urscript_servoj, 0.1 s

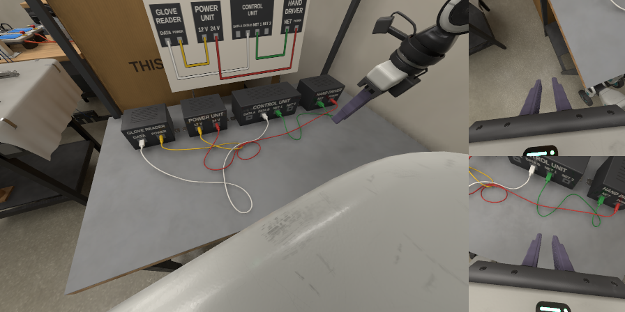R joints 68 115 -56 122 102 -81 7, 316 -494 160, 28 0 -96, 6 -100 1, 26. L joints 90 89 -72 113 98 -91 0, 403 417 161, 25 -12 -96, -42 -91 0, 26. Torso joints 270. Base. Head -29 52. Camera 136 -36 452, 54 -29 -79, -48 -88 0
servoj([1.1881, 2.0031, -0.9789, 2.1210, 1.7844, -1.4108, 0.1193]) # right
rq_move(204) # right
servoj([1.5786, 1.5619, -1.2577, 1.9804, 1.7038, -1.5874, 0.0018]) # left
rq_move(204) # left
set_torso([0.270])
set_base([0.000, 0.000, 0.0000])
set_head([-0.4987, 0.9077])

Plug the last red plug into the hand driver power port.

servoj([1.1965, 2.0162, -0.9485, 2.1819, 1.8248, -1.4394, 0.1530]) # right
set_base([0.000, 0.000, -0.0001])
